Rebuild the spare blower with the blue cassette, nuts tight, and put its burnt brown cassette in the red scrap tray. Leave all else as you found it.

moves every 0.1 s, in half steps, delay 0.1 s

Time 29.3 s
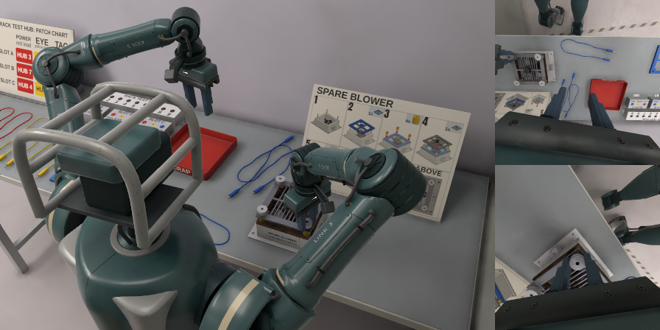C541 R522717437500600500421501438026e545623377 L460655480500600500422500562042e386617472

R500500500500414500500
R500498500500400500500
R500498500500398500500
R500498500500398500500
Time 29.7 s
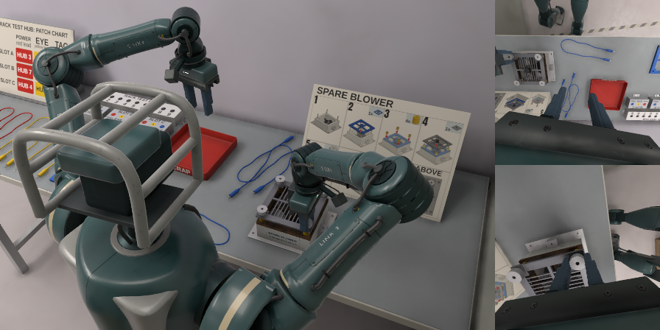C541 R522717437500600500462500407026e549627376 L460655480500600500422500562042e386617472

R500498500500398500500e515520497
R500498500502400499500
R500498500502400499500
R500498500500398500500
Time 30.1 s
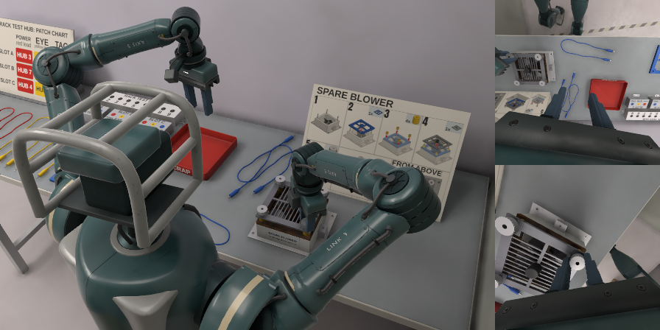C541 R522717437500600500538500407026e553632375 L460655480500600500422500562042e386617472

R500498500500400500500
R500498500500400500500e508514497
R500498500502400499500
R500498500502398499500
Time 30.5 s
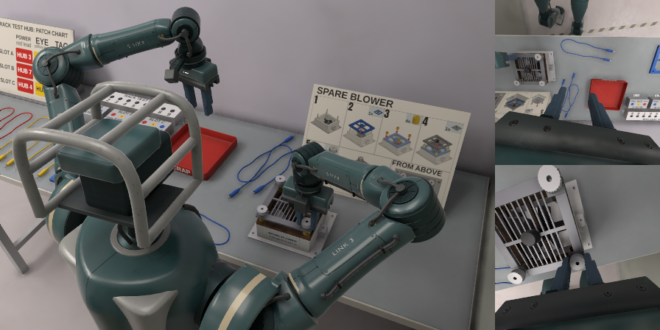C541 R522717437500600500595500469026e556638375 L460655480500600500422500562042e386617472

R500498500500398500500
R500498500500400500500e507516500
R500498500500398500500
R500498500500398500500e506512498
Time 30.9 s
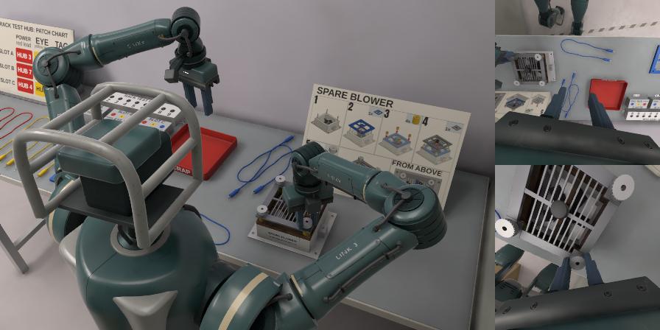C541 R522717437500600499590500544026e558642375 L460655480500600500422500562042e386617472

R500498500503398500500
R500498500502398499500
R500498500502400499500e503510500
R500498500500398500500
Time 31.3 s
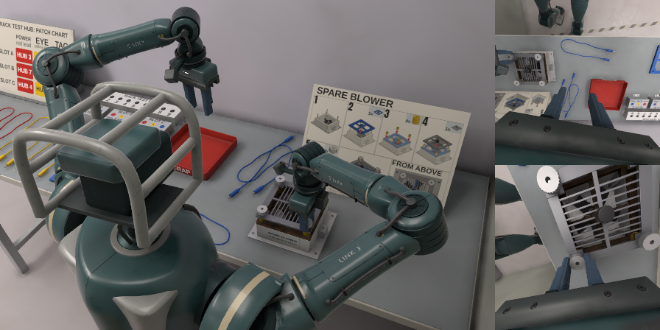C541 R522717437500600500533500594026e559645374 L460655480500600500422500562042e386617472

R500498500500398500504
R500498500502400499500
R501498502502400499500e502506499
R501498502500398500500
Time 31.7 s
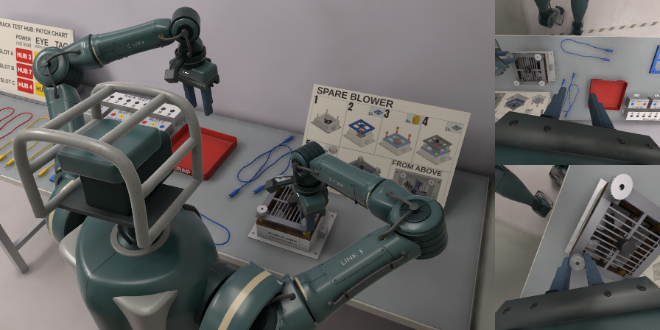C541 R522717437500600500458500591026e560648374 L460655480500600500422500562042e386617472

R501498502500398500500
R501498502502400499500
R501498502502406499510e502502499
R501498502500438500500
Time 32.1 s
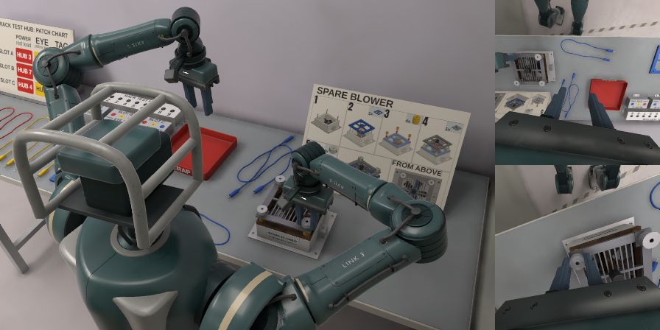C541 R522717437500600500407500536026e560650374 L460655480500600500422500562042e386617472

R500498500500480500500
R499500498500536500500
R500500500500580500500
R500502500500598500500
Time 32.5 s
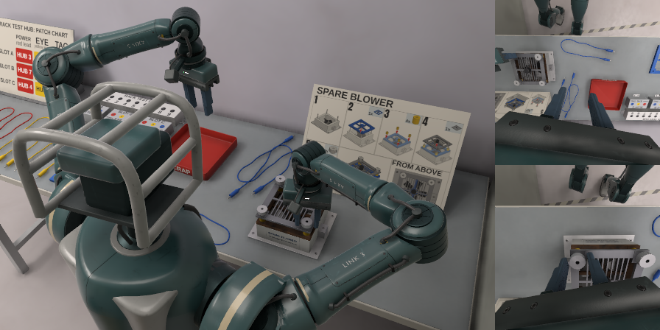C541 R522716437500600500407500538036e560650374 L460655480500600500422500562042e386617472

R500502500498602501500
R499500498498600501500e496486501
R500500500500602500500
R498500501500602500500
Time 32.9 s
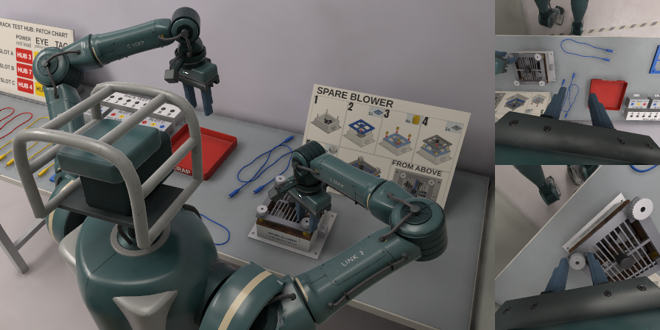C541 R522716437500600500460501592036e560647374 L460655480500600500422500562042e386617472

R500500500500602500500e496486501
R500500500500600500500 L500500500
R500500500501600502500
R500500500500600503500e494484499
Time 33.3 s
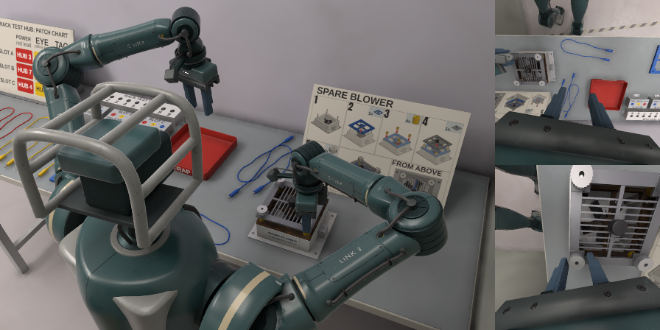C541 R522716437501600500527500596036e559645374 L460655480500600500422500562042e386617472

R500498500498602501500
R500500500500602500500
R500500500500602500500
R502500499498602501500
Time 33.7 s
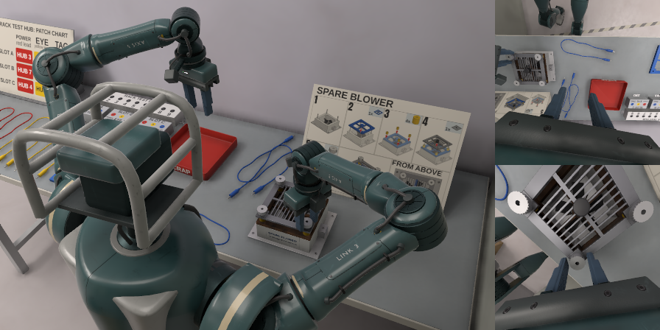C541 R522716437500600500591500542036e557641374 L460655480500600500422500562042e386617472

R500500500498600501500e491478501
R500500500500600500500
R500500500500602500500
R500500500500600500500
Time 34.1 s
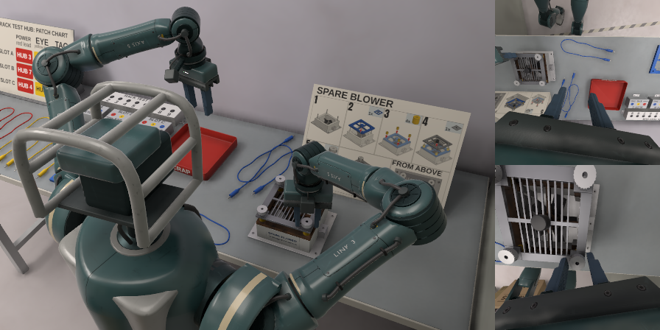C541 R522716437500600500594500466036e556637374 L460655480500600500422500562042e386617473

R500500500498600501500
R498500501498602501500e485476503
R500500500500602500500
R500498500500600500500
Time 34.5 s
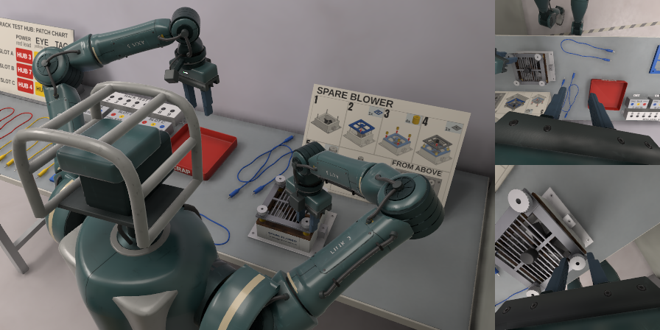C541 R522716437500600500543500410036e553632375 L460655480500600500422500562042e386617472

R500500500498600501500
R500500500498602501500
R500500500500600500500
R500500500500600500500e476470508
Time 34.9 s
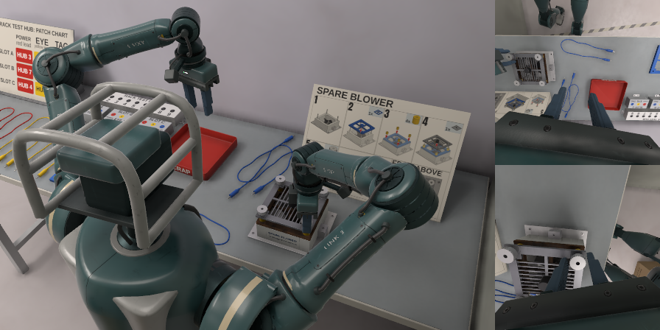C541 R522716437500600500468500405036e549628376 L460655480500600500422500562042e386617472

R500500500498594501485
R500500500498562501500
R500500500500526500500
hold
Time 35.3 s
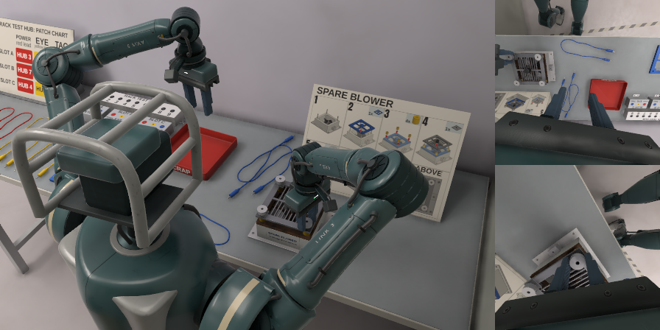C541 R522716437500600500422500437027e546623377 L460655480500600500422500562042e386617473

hold
R502500499500500500492
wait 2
R500500500500456500500
R500500500500414500500
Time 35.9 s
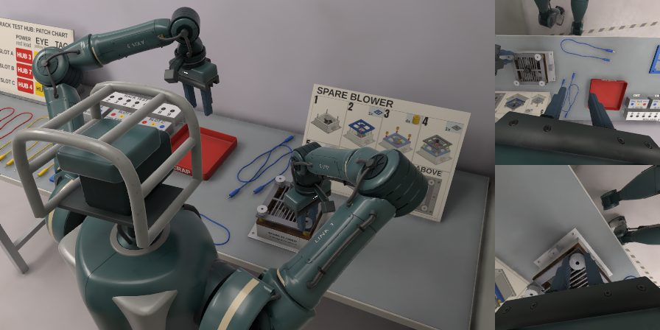C541 R522716437500600500424500435026e547625377 L460655480500600500422500562042e386617473

R500500500502400499500
R500500500502398499500
R500500500502398499500
R501500502502400499500
